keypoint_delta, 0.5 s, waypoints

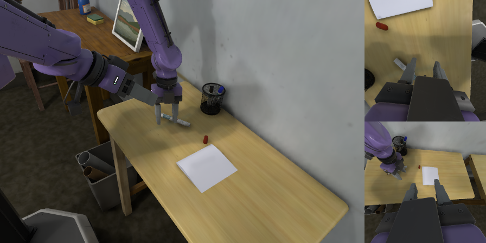R -66 345 481, 69 65 32, 62 -29 -73, 46. L -16 555 647, 3 98 -21, -97 -2 -24, 46. Camera 618, 5 66 75, 100 -7 0

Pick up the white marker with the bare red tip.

R500500500500500500500499500 L527501526545499480507500544
